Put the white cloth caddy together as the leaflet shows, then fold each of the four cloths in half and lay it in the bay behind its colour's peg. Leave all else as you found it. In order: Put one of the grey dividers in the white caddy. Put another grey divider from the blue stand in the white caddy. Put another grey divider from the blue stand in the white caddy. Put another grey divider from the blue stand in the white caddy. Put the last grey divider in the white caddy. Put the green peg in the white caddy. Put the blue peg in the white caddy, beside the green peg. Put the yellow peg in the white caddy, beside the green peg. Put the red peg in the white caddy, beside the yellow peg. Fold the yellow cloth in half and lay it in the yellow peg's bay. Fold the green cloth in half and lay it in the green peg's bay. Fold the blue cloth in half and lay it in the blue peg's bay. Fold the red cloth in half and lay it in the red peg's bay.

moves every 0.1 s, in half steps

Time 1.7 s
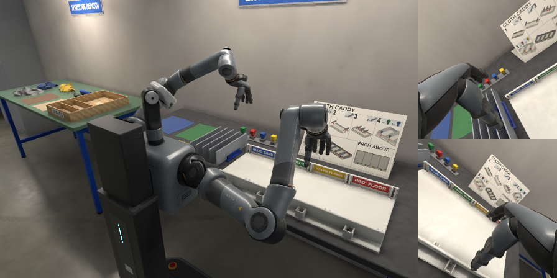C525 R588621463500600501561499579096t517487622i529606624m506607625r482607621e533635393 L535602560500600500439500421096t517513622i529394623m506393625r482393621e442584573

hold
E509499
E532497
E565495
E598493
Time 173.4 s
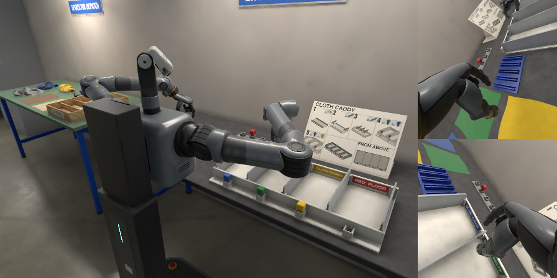C525 R574641541496600500513501599029t517515623i526577625m506544575r487541567e560605429 L462631605500600501401500488031t517486623i526421625m506456575r487460567e355577571

R487504597500524498500
R487506593502524498500
R487508593502524498500
R487508593502526498500
R485508595502526500500
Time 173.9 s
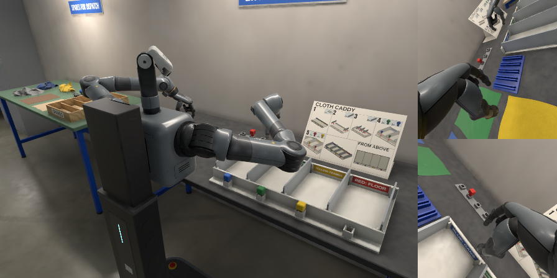C525 R571643567496600501536501593029t517515623i526577625m506544575r487541567e563616456 L462631605500600501401500488031t517486623i526421625m506456575r487460567e355577571

R485510593500524500500
R487510593500524498500
R487510595502526498500
R487510593502526498500
R485510593500524498500
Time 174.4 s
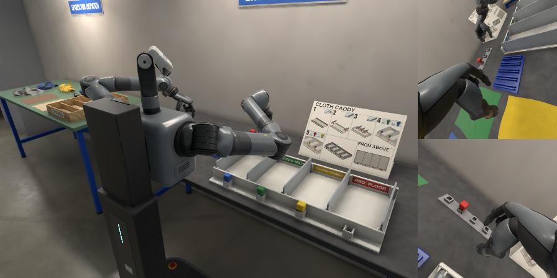C525 R567645593495600502557501582029t517515623i526577625m506544575r487541567e558618483 L462631605500600501401500488031t517486623i526421625m506456575r487460567e355577571

R485510595500524498500
R487510593500524498500
R488512589502524498500
R487520583502522498500
R490532567500516498500
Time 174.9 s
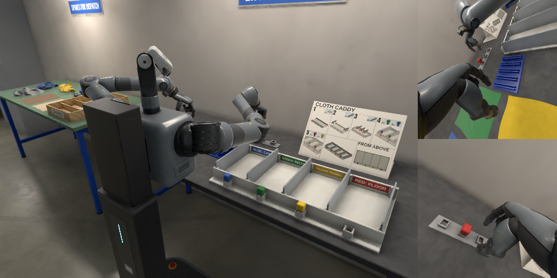C525 R564649618495600503574502567029t517515623i526577625m506544575r487541567e541613509 L462631605500600501401500488031t517486623i526421625m506456575r487460567e355577571

R493546548500508498500
R495552528502504498500
R497546516e477504516
R501536508e486502512
R501516504e493500505
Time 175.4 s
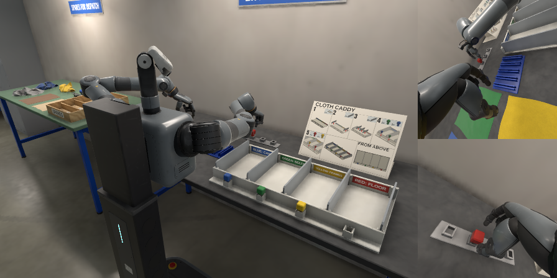C525 R563660625496600503577501564029t517515623i526577625m506544575r487541567e530613518 L462631605500600500401500488031t517486623i526421625m506456575r487460567e355577571

R500504502500500500500
hold
hold
R500502498
R500504500
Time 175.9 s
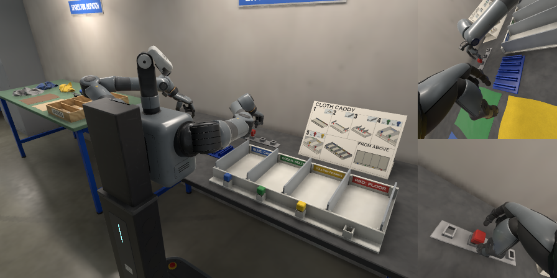C525 R563660626496600503577501564029t517515623i526577625m506544575r487541567e530613518 L462631605500600500401500488031t517486623i526421625m506456575r487460567e355577571

R502508502
R502508502
R502510502
R502512500
R500510500
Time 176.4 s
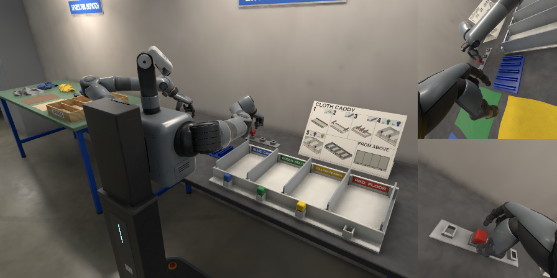C525 R563663626496600503577501564029t517515623i526577625m506544575r487541567e528613519 L462631605500600500401500488031t517486623i526421625m506456575r487460567e355577571

R500510500
R500512500
R500512500
R500510500
R500510500
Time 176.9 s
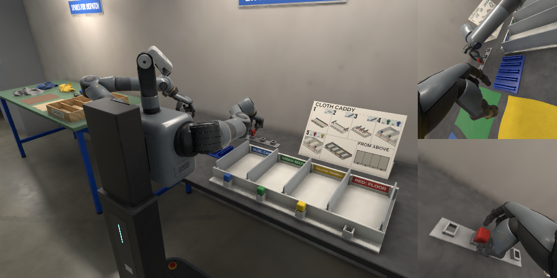C525 R563666626496600503577501564029t517515623i526577625m506544575r487541567e526614520 L462631605500600500401500488031t517486623i526421625m506456575r487460567e355577571

R500508500
R500504500
hold
hold
Rt500503500i500496500
Rt500505500i500495500
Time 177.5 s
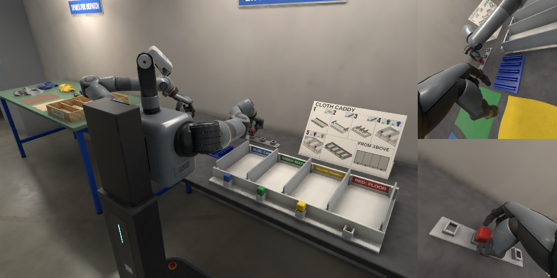C525 R563667626496600503577501564028t517515623i526576625m506544575r487541567e526615520 L462631605500600500401500488031t517486623i526421625m506456575r487460567e355577571

R500500500i500494500
Rt500504500i500494500
Rt500504500i500494500
Rt500504500i500494500
Rt500504500i500494500
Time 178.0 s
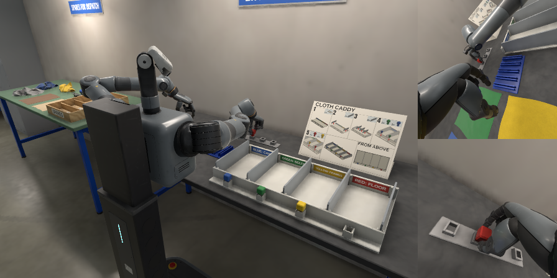C525 R563667626496600503577501564017t517522624i525566625m506544575r487541567e526615520 L462631605500600500401500488031t517486623i526421625m506456575r487460567e355577571

Rt500504500i500494500
Rt500501500i500498500
Rt500507498i499492497m500500499r500500499
Rt501515496i499486494m500500497r500500497
Rt502519495i499483493
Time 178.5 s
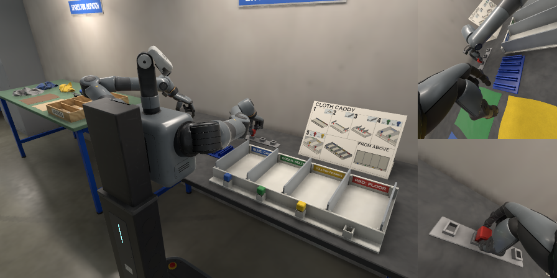C525 R563667626496600503577501564013t516524623i525562625m506544574r487541566e526615520 L462631605500600500401500488031t517486623i526421625m506456575r487460567e355577571

Rm500500497r500500497
Rt504519496i499483494m500500497r500500497
Rm500500497r500500497
Rm500500497r500500497
hold
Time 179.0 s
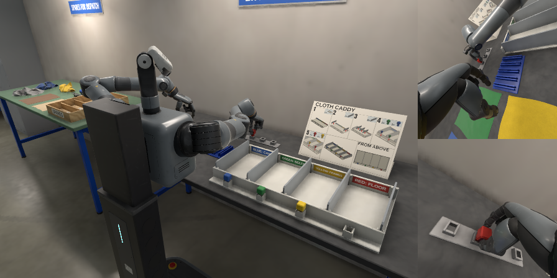C525 R563667626496600503577501564012t516525623i525562625m506544569r487541561e526615520 L462631605500600500401500488031t517486623i526421625m506456575r487460567e355577571

Rt504518495m500500497r500501497
hold
Rm500500497r500501498
hold
Rm500501498r500501499
hold
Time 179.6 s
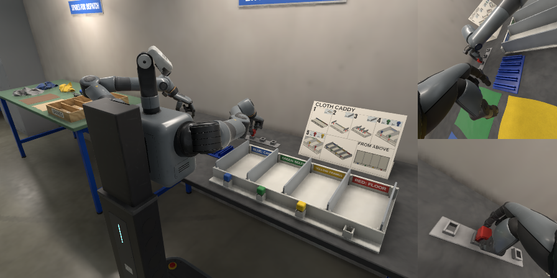C525 R563667626496600503577501564012t516525623i525562625m506544564r487542557e526615520 L462631605500600500401500488031t517486623i526421625m506456575r487460567e355577571

hold
R500482500
R500462500
R500442498
R503430494
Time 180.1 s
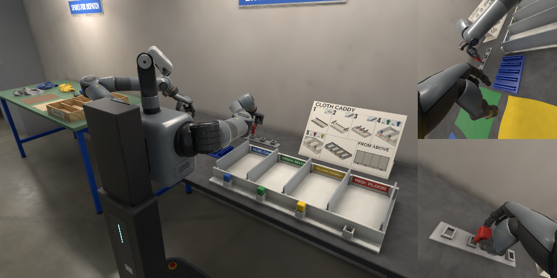C525 R563658626496600504577501564012t516525623i525562625m506545564r486543557e528612519 L462631605500600500401500488031t517486623i526421625m506456575r487460567e355577571

R503430482500496500500
R506438465500492500500
R515458438500488502500e581506433
R521476414500482502500e589516410
R522488402498480502500e579520400
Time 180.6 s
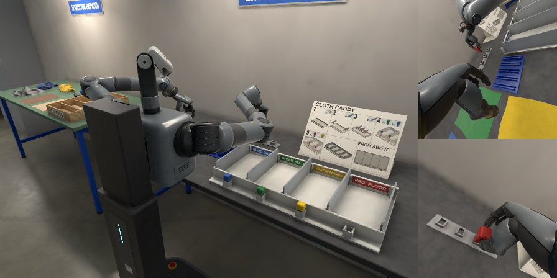C525 R567646611496600504569500572012t516525623i525562625m506545564r486543557e547612504 L462631605500600500401500488031t517486623i526421625m506456575r487460567e355577571

R520490402498480502500t505518495
R520492402498480502500
R519494404498478502500
R520492402498478502500
R522492402500480502500
